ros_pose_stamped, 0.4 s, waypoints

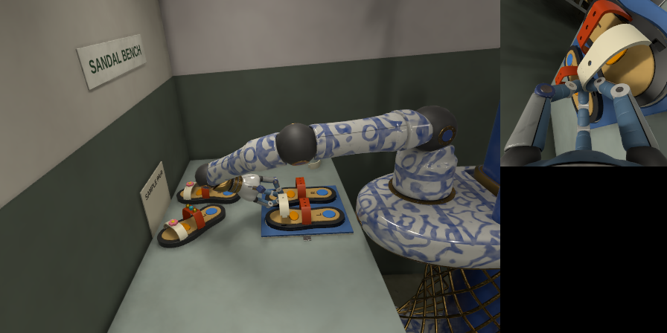R 437 -144 79, -82 -29 -49, 50 5 -87, 2, tips 0 -9 144, 9 5 144, -7 4 143. Base. Camera 444 767 638, 8 -89 -44, -100 -4 -9
pose: {position: {x: 0.4367, y: -0.1441, z: 0.0790}, orientation: {x: -0.540, y: -0.673, z: 0.430, w: 0.266}}
gripper: {position: 0.0020}
thumb: {thumb_x: 0.0000, thumb_y: -0.0092, thumb_z: 0.1437}
index: {index_x: 0.0090, index_y: 0.0049, index_z: 0.1439}
middle: {middle_x: -0.0067, middle_y: 0.0038, middle_z: 0.1432}
base: {forward: 0.0000, left: 0.0000, turn_left: 0.000}

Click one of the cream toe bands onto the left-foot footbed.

pose: {position: {x: 0.4366, y: -0.1401, z: 0.0650}, orientation: {x: -0.539, y: -0.673, z: 0.428, w: 0.272}}
gripper: {position: 0.0000}
thumb: {thumb_x: 0.0010, thumb_y: -0.0011, thumb_z: 0.1395}
index: {index_x: -0.0080, index_y: -0.0041, index_z: 0.1329}
middle: {middle_x: 0.0083, middle_y: 0.0008, middle_z: 0.1352}
base: {forward: 0.0007, left: 0.0009, turn_left: 0.000}
